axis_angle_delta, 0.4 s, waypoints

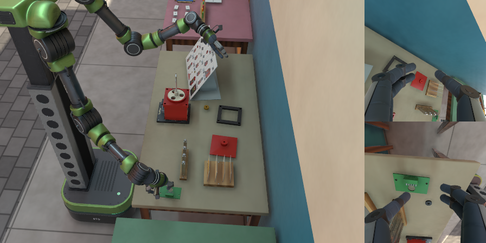R 488 -428 76, 1 24 -97, -99 -16 -5, 59, tips 0 -39 145, 12 38 147, -12 37 146. L 759 165 432, 67 -29 -68, 21 -80 56, 38, tips 0 28 146, 12 -27 146, -12 -27 146. Base. Camera 666 -1326 1538, -5 67 -74, 100 8 0

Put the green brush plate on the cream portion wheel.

right position: 4.4 -0.1 -2.4; rotation: -0.39 -0.90 -0.17 0.1; gripper: 5.9; thumb: 0.0 0.1 0.0; index: 0.0 0.0 0.0; middle: 0.0 0.0 0.0
left position: 0.0 0.0 0.0; gripper: 3.8; thumb: 0.0 0.0 0.0; index: 0.0 0.0 0.0; middle: 0.0 0.0 0.0
base: 0.0 0.0 0.0
